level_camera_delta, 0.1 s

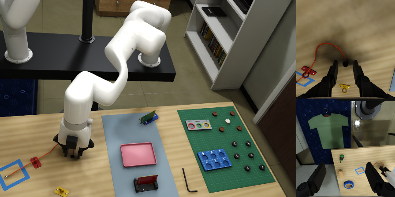R -476 654 761, 0 100 0, 99 0 17, 89. L -100 896 554, -4 99 -9, 100 3 -6, 37. Camera 1733, 13 72 68, 98 -18 0

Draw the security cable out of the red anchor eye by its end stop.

L500508500500500500500
